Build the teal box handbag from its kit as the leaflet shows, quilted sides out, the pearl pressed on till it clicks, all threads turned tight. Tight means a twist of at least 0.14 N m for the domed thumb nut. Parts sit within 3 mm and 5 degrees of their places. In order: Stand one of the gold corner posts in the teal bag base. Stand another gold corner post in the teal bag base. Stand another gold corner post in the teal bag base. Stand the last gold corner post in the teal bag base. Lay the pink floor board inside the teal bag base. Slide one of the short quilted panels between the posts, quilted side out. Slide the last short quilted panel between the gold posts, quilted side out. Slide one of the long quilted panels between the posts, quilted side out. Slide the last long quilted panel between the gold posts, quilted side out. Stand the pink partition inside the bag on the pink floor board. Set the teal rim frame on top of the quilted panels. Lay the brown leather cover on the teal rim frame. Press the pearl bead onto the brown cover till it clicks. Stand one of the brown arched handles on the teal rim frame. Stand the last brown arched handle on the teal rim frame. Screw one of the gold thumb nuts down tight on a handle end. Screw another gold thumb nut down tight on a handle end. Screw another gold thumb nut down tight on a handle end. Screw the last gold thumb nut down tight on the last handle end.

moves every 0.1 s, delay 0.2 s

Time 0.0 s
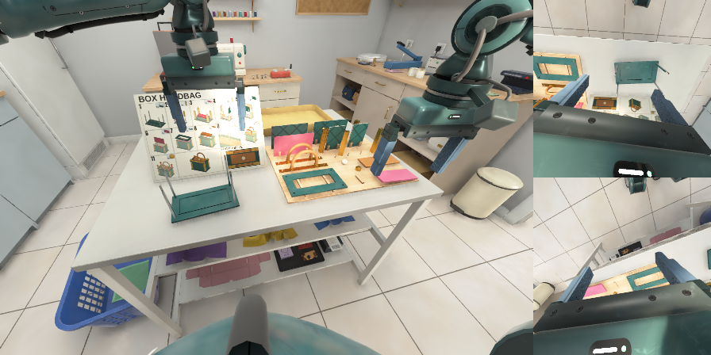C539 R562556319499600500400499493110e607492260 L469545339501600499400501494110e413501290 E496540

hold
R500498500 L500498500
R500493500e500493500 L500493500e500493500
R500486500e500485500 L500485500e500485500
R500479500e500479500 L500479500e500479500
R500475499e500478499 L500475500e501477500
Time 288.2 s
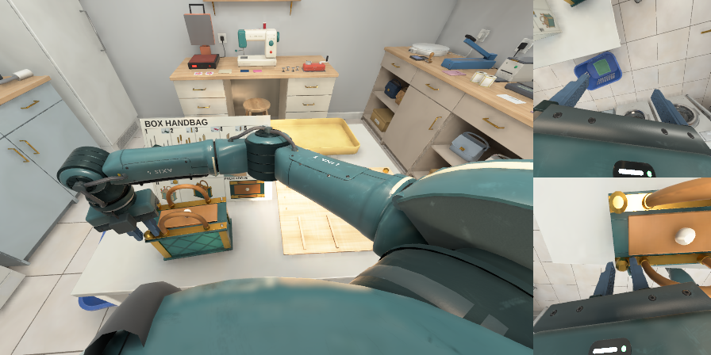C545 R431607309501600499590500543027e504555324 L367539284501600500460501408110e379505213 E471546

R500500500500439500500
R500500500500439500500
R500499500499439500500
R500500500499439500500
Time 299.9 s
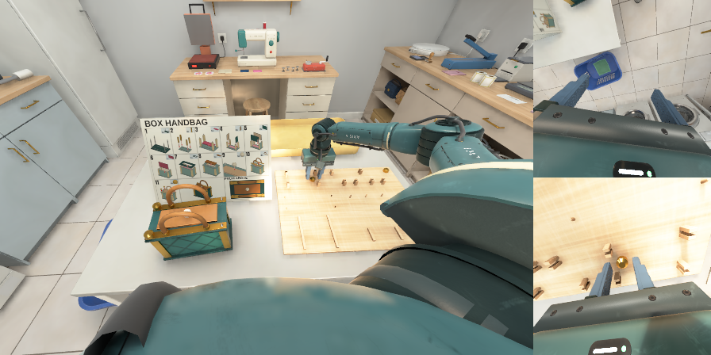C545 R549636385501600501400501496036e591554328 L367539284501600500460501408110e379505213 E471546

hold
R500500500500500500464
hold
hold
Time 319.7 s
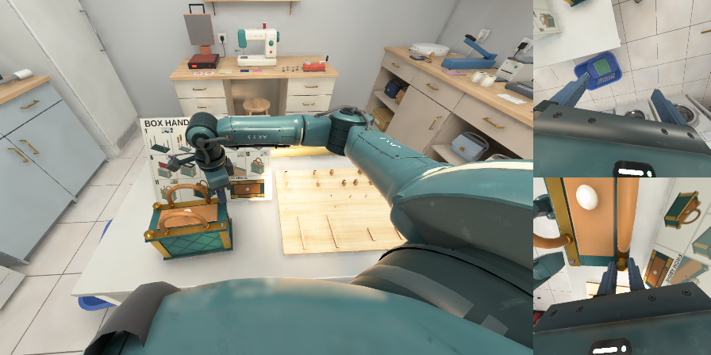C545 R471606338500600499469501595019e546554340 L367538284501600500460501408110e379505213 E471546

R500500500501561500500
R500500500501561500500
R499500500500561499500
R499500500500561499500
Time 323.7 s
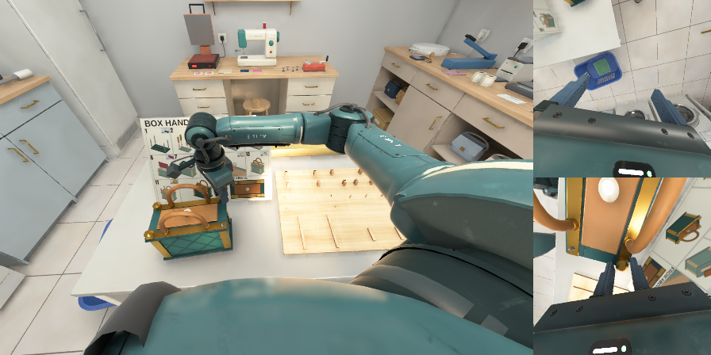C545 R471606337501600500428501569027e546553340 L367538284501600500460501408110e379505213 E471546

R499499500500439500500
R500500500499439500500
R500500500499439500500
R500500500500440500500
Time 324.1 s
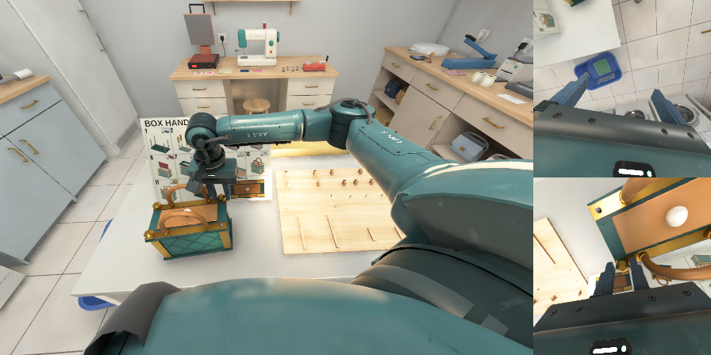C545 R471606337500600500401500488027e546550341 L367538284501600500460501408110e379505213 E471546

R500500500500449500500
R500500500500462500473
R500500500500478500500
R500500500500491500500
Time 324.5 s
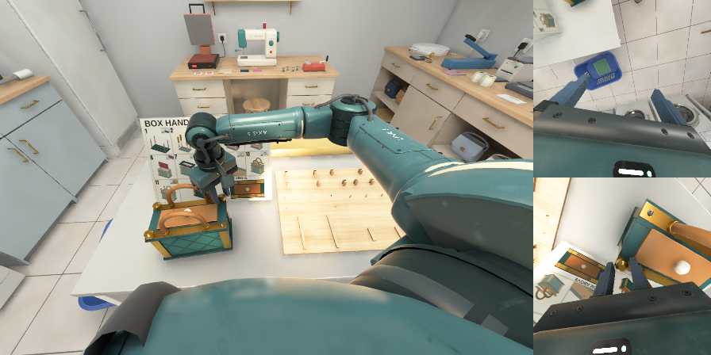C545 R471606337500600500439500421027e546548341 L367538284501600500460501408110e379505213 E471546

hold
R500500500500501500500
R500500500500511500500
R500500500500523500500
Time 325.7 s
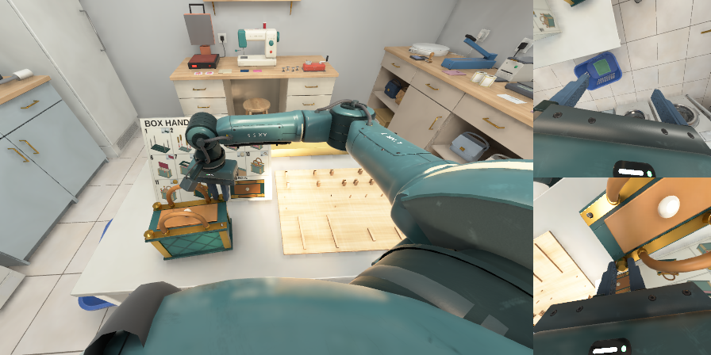C545 R471606337500600499403500525020e546551340 L367538284501600500460501408110e379505213 E471546

R500500500500561499500
R500500500500561500500
R500500500500561500500
R500500500500561500500
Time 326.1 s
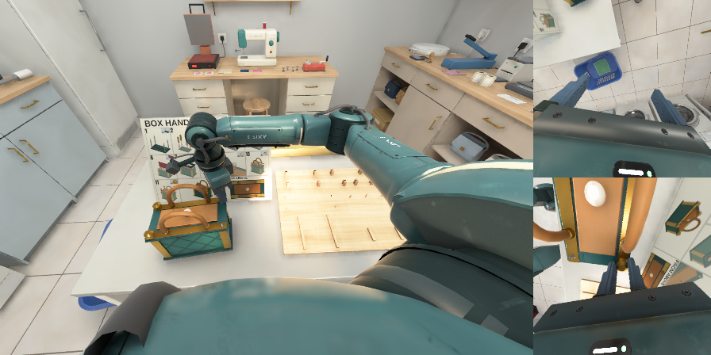C545 R471607338500600499459501591020e546554340 L367538284501600500460501408110e379505213 E471546

R500500499500561499500
R500500499500560499500
R500500499501561500500
R500500499501561500500
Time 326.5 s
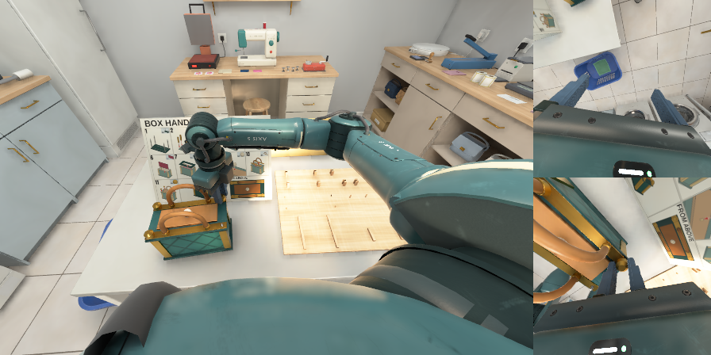C545 R471607337500600499545501589020e546556339 L367538284501600500460501408110e379505213 E471546

R500500500500561500500
R500500500500561500500
R500500500500561500500
R499500500500561500500
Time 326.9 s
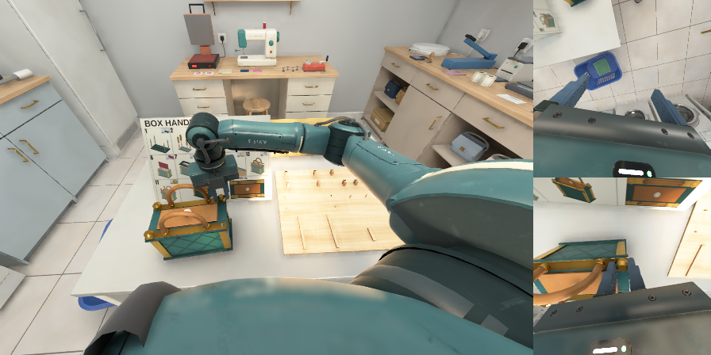C545 R471607337500600499598501521020e546560338 L367538284501600500460501408110e379505213 E471546

R499500500500561500500
R499500500500560500500
R499500500500551500500
R499500500500538500500
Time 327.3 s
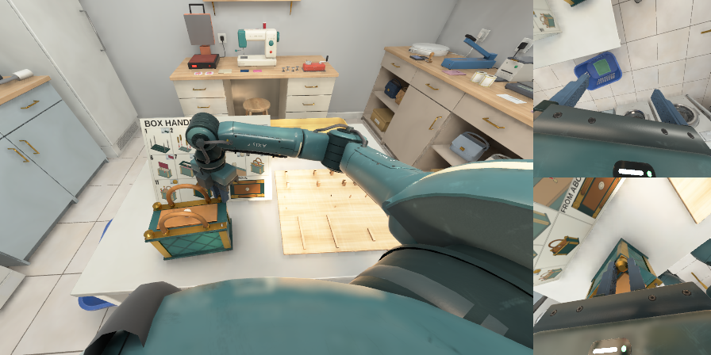C545 R471607337499600500578500438020e545564337 L367538284501600500460501408110e379505213 E471546

R499500500500522500500
R499500500500509500500
hold
hold
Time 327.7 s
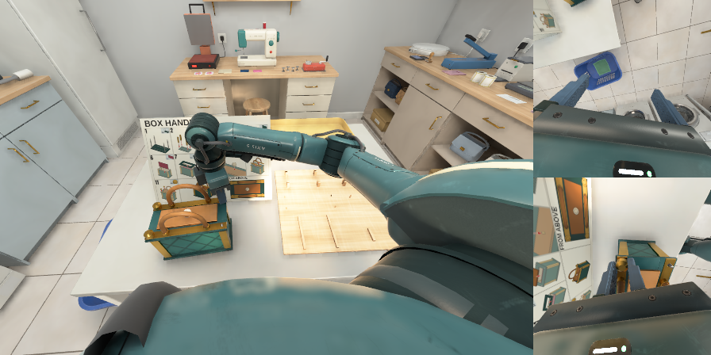C545 R471607338500600500541500409020e545566336 L367538284501600500460501408110e379505213 E471546

R499500500500499500510
R499500500500499500507
hold
hold
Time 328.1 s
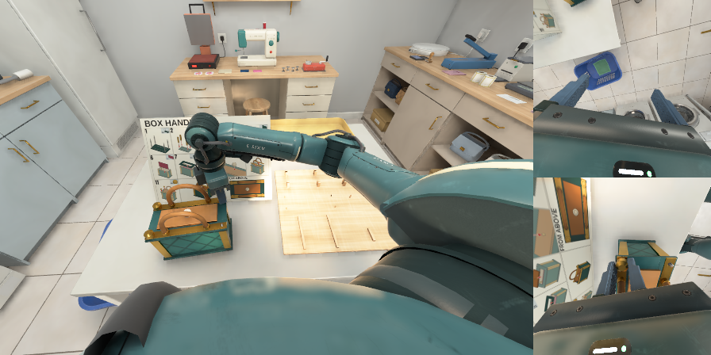C545 R471607338500600500540500408026e544567335 L367538284501600500460501408110e379505213 E471546

R501500499500495500500
R501500499500484500500
R500500500499470500500
R500500501499454500500
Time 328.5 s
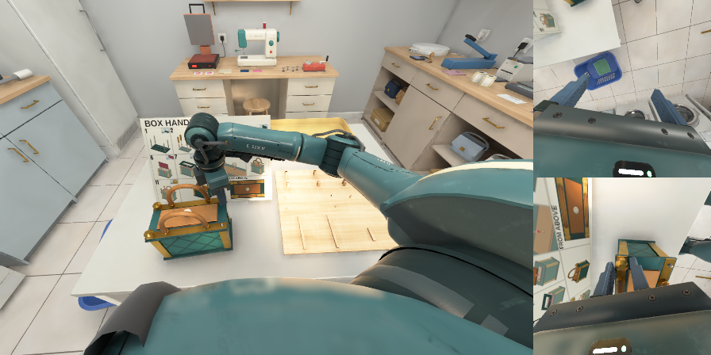C545 R471607337500600500545500411027e545566336 L367538284501600500460501408110e379505213 E471546

R500500501500444501500
R500500500500440501500
R500499500500439500500
R500500500500439500500
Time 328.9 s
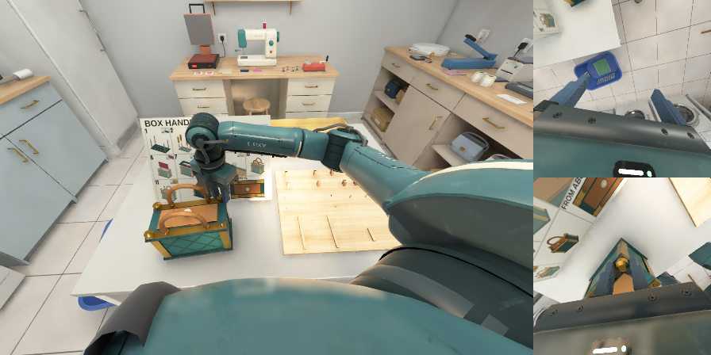C545 R471607337500600499592500460027e545563337 L367539284501600500460501408110e379505213 E471546

R500500500500439500500
R500500500500439500500
R500499500500439500500
R501500500499439500500
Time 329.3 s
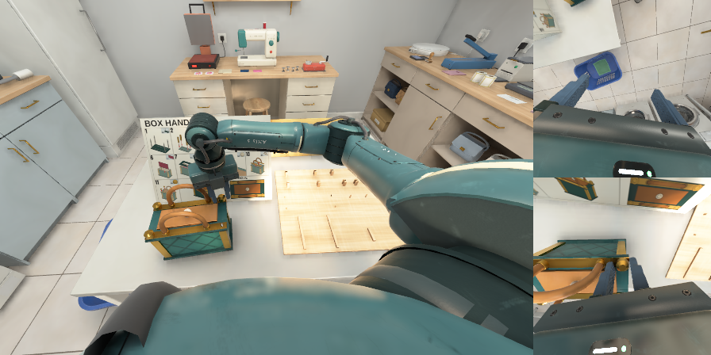C545 R471607337500600499589500546027e546559338 L367538284501600500460501408110e379505213 E471546

R500500500499439500500
R500500500500440500500
R500500500500439501500
R500500500499439501500
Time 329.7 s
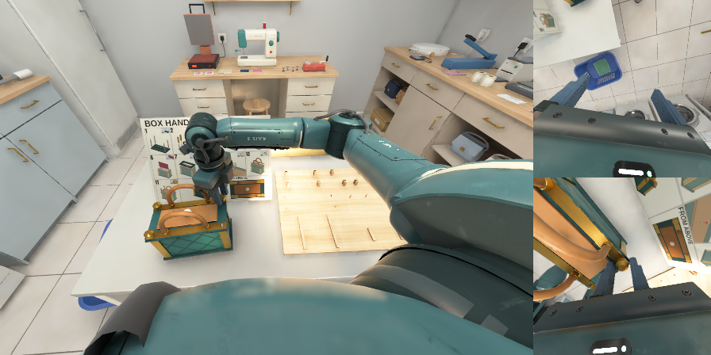C545 R471607337501600499520501598027e546556339 L367538284501600500460501408110e379505213 E471546

R500500500499439500500
R500499500500439500500
R500499500500439500500
R500500500500439500500
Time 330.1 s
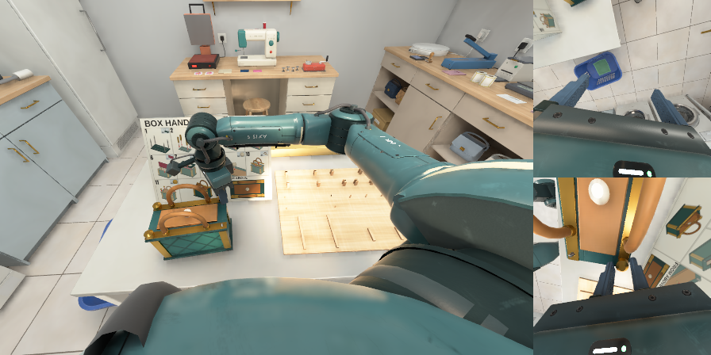C545 R471607337500600499436501577027e546553340 L367538284501600500460501408110e379505213 E471546

R500500501500439500500
R500500500500439500500
R500500500499439500500
R500500500499439500500
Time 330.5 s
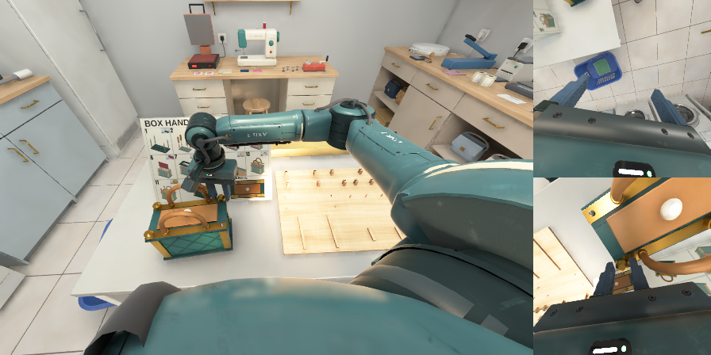C545 R471606338500600500400500499027e546551340 L367538284501600500460501408110e379505213 E471546

R500500500500444500500
R500500500500455500500
R500500500500469500473
R500500500500485500500
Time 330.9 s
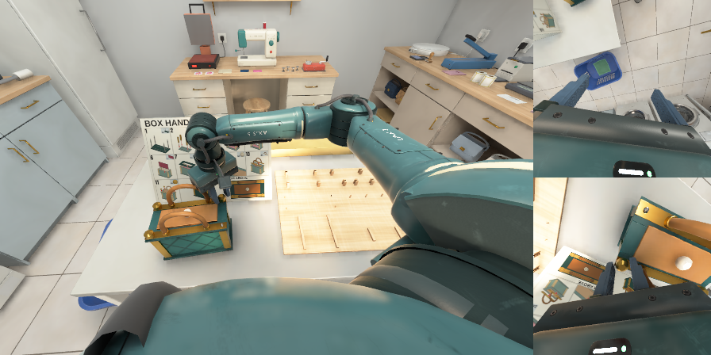C545 R471606337500600500434500425027e546549341 L367538284501600500460501408110e379505213 E471546

hold
hold
R500500500500505500500
R500500500500515500500
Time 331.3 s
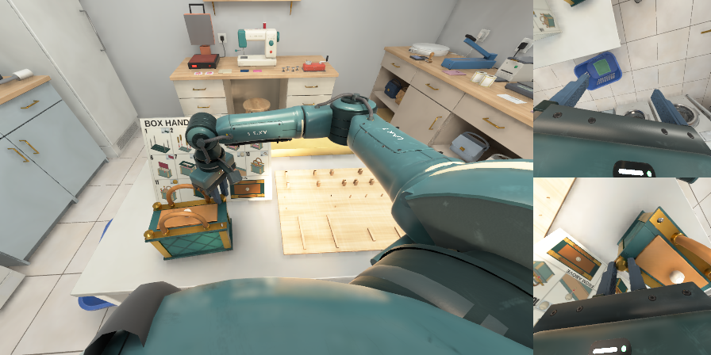C545 R471606337500600500450500413021e546548341 L367538284501600500460501408110e379505213 E471546

R500500500500528500500
R500500500500542500500
R500500500500551500500
R500500500500555500500
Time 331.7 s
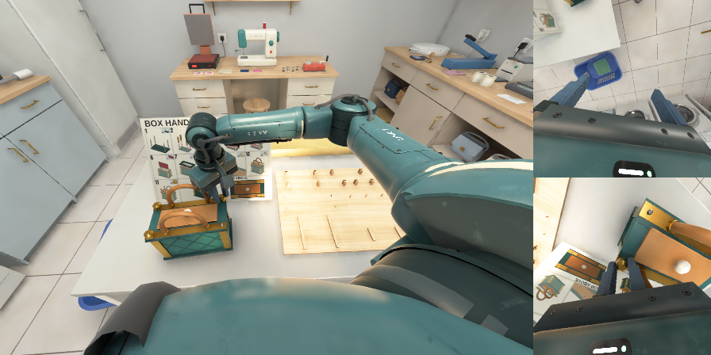C545 R471606337500600500433500426021e546548341 L367538284501600500460501408110e379505213 E471546

R500500500500556500500
R500500500500556500500
R500500500500556500500
R500500500500556500500
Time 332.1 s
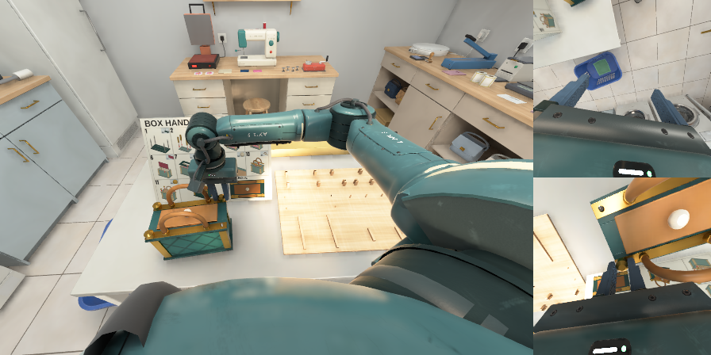C545 R471606337500600499400500504021e546550340 L367538284501600500460501408110e379505213 E471546

R500500500500556499500
R500500500500555499500
R500500500500556500500
R500500500500556500500
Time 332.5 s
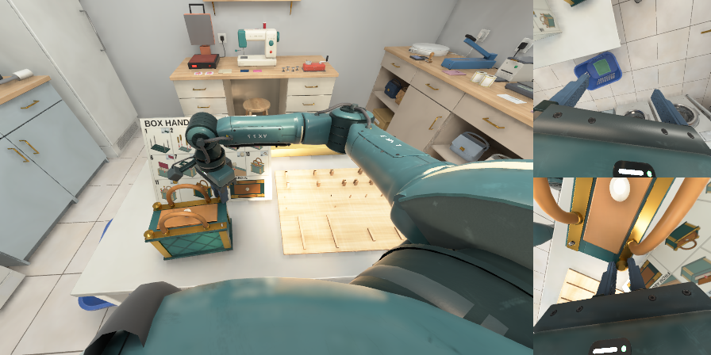C545 R471607337500600499435501576021e546553340 L367538284501600500460501408110e379505213 E471546

R500500500500556500500
R500500500500556500500
R500500500500556499500
R500500500500555499500
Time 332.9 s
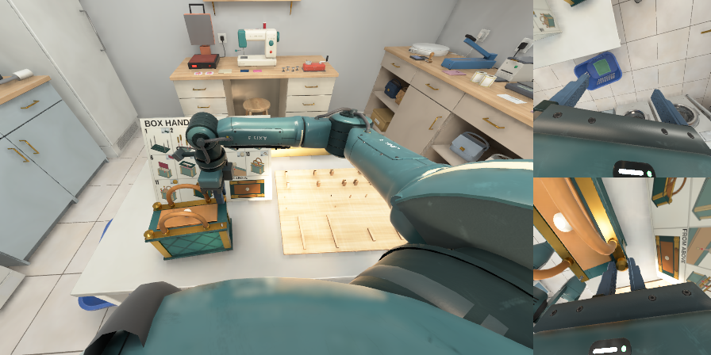C545 R471607337500600499511501599021e546555339 L367538284501600500460501408110e379505213 E471546

R500500500500555500500
R500500500501556500500
R500500500501552500500
R500500500500542500500
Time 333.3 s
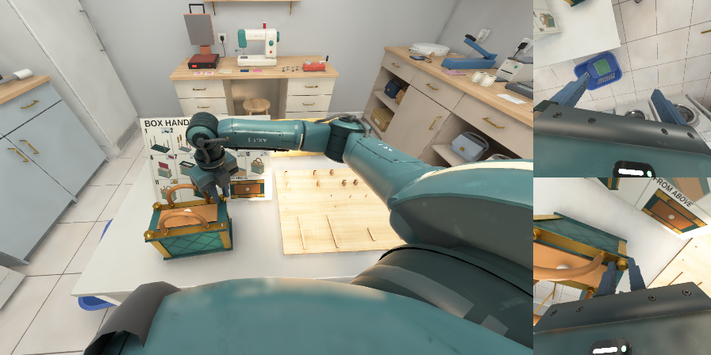C545 R471607337500600499579501561021e546558339 L367539284501600500460501408110e379505213 E471546

R500500500500528499500
R500500500500514499500
hold
hold
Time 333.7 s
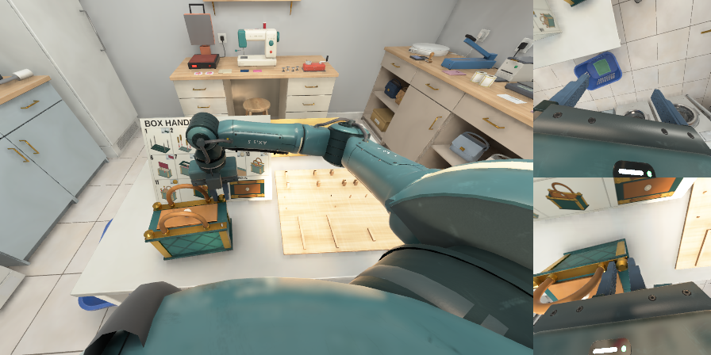C545 R471607337500600499599501513021e546560338 L367538284501600500460501408110e379505213 E471546

R500500500500505500500
R500500500500510500500
R500500500500515500500
R500500500500519500500
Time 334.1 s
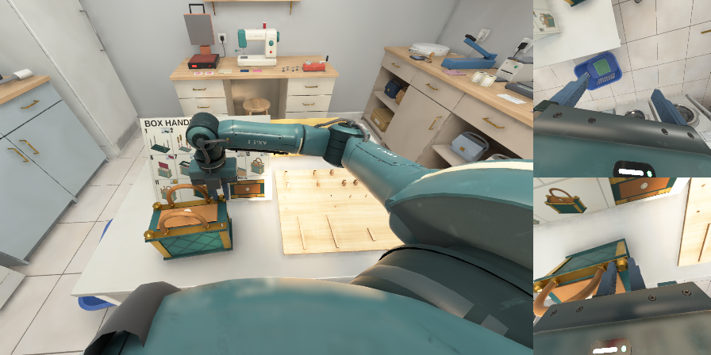C545 R471607337500600499600501507021e546561338 L367538284501600500460501408110e379505213 E471546

R500500500500522500500
R500500500500522500500
R500500500500518500500
R500500500500513500500
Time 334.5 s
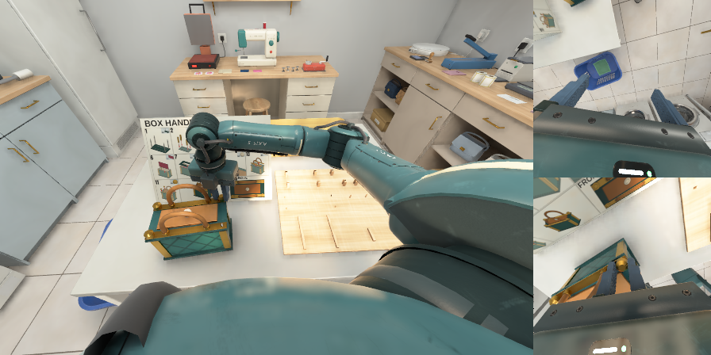C545 R471607337499600499598500479021e546562337 L367538284501600500460501408110e379505213 E471546

R500500500500507500500
R500500500500503500500
hold
hold
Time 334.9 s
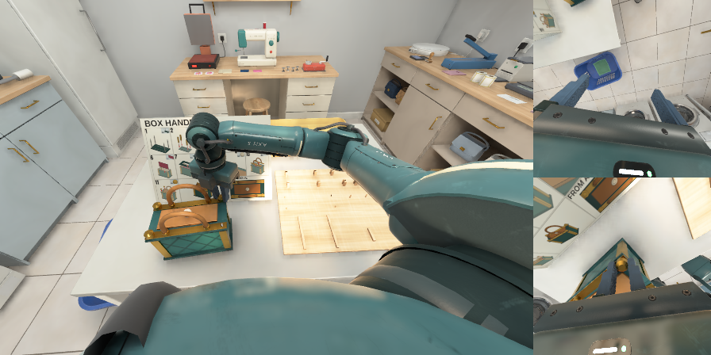C545 R471607337499600499594500465021e546563337 L367538284501600500460501408110e379505213 E471546

R500500500500501500510
R500500500500501500508
hold
hold
hold
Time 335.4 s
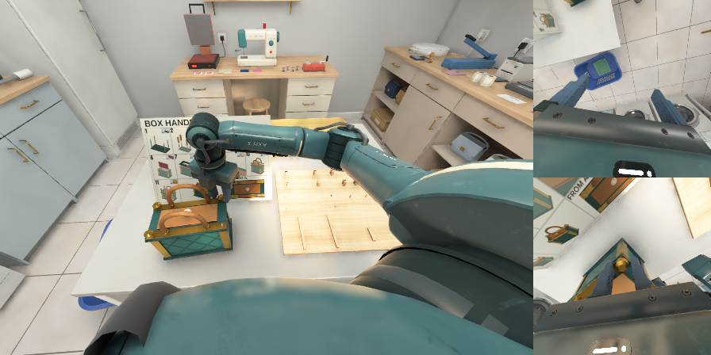C545 R471607337499600499593500464029e546563337 L367538284501600500460501408110e379505213 E471546

hold
R500496500e499494499 Le499495498
R500490500
R499479500
R500469500e497479507
